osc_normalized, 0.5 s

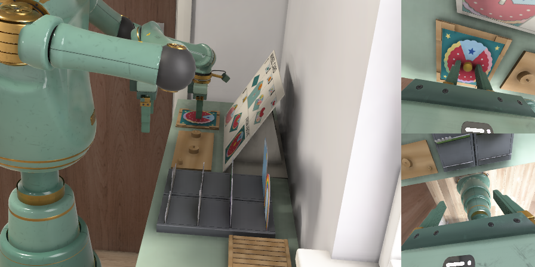R 285 17 221, 0 0 -100, 0 -100 0, 110. L 428 517 29, -1 1 -100, -6 -100 -1, 34. Base. Camera 387 -1323 817, 2 90 -43, 100 0 5

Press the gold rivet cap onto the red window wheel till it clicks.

[0.000, 0.000, 0.000, 0.000, 0.000, 0.000, -1.00, 0.002, 0.000, 0.090, 0.000, 0.000, 0.000, 0.13, 0.000, 0.000, 0.000]
